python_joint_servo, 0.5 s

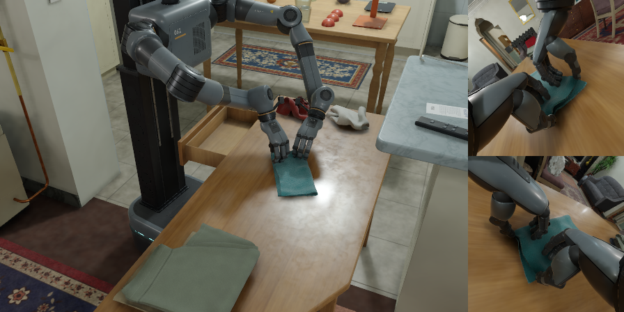R joints 76 37 -104 108 44 -74 128, 513 -18 746, -12 9 -99, 90 -41 -14, 36, tips 17 20 123, 26 73 124, 6 73 124, -15 73 121. L joints 76 44 -118 72 9 34 70, 575 41 741, -7 -22 -97, -19 96 -20, 33, tips 17 -22 123, 26 -72 124, 6 -72 124, -15 -70 121. Torso joints 598. Base. Camera 1140 -1202 1657, -47 68 -57, 83 56 -1
right.servo_j([1.330, 0.653, -1.808, 1.888, 0.762, -1.298, 2.228])
right.gripper.move(0.036)
right.move_thumb(0.017, 0.020, 0.123)
right.move_index(0.026, 0.073, 0.124)
right.move_middle(0.006, 0.073, 0.124)
right.move_ring(-0.015, 0.073, 0.121)
left.servo_j([1.331, 0.762, -2.059, 1.250, 0.153, 0.601, 1.214])
left.gripper.move(0.033)
left.move_thumb(0.017, -0.022, 0.123)
left.move_index(0.026, -0.072, 0.124)
left.move_middle(0.006, -0.072, 0.124)
left.move_ring(-0.015, -0.070, 0.121)
torso.move(0.598)
base.move(0.000, 0.000, 0.000)

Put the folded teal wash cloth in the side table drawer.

right.servo_j([1.329, 0.653, -1.808, 1.886, 0.762, -1.295, 2.226])
right.move_thumb(0.017, 0.021, 0.123)
right.move_middle(0.006, 0.074, 0.125)
left.servo_j([1.329, 0.761, -2.058, 1.247, 0.154, 0.603, 1.213])
left.gripper.move(0.020)
left.move_thumb(0.017, -0.029, 0.123)
left.move_index(0.025, -0.066, 0.124)
left.move_middle(0.006, -0.068, 0.124)
left.move_ring(-0.014, -0.063, 0.121)
